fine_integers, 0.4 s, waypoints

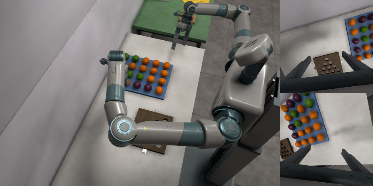R 451 -442 972, 3 35 -94, -33 -88 -34, 128. L 609 150 1072, 0 0 -100, 0 -100 0, 128. Camera 244 782 2079, 21 -54 -81, -92 -40 2
45123,-44193,97232,-27406,4710,486,12800,60944,15008,107179,-31396,3,36,12800

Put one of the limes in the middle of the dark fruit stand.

52093,-32176,97805,-29425,186,775,12800,60920,15017,107213,-31408,1,26,12800
